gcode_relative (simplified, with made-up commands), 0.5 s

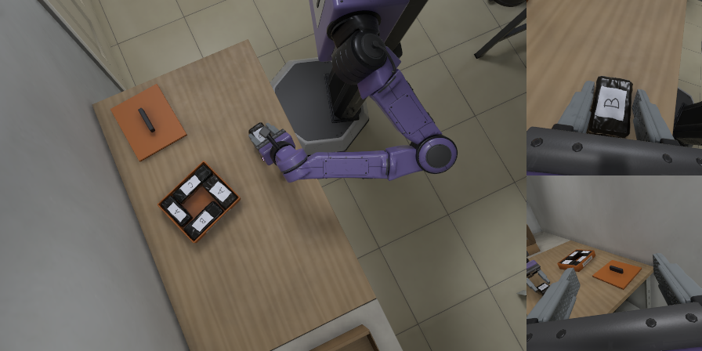R 497 -144 292, 45 89 -9, 89 -45 2, 94. L 307 317 48, 34 -66 -67, -89 -46 0, 50. Base. Camera 345 643 1118, -3 -18 -98, -99 12 0

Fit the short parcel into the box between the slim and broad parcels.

T2 G91 G1 X18.8 Y14.5 Z43.5 A0.0 B-0.2 C8.8 S44.4
